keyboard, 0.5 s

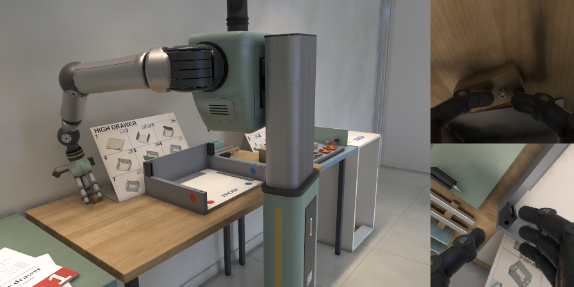R -16 311 1573, 0 100 0, 1 0 -100, 36, tips 0 -28 145, 23 26 147, 0 26 146, -23 26 146. L -494 494 1283, 16 98 9, -48 0 87, 16, tips 0 18 129, 23 -103 129, 0 -16 131, -23 -102 129. Base. Camera 521, -1 24 97, 100 4 0

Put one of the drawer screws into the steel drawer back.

L> x13 thumb 0 -7 0 middle 0 8 0
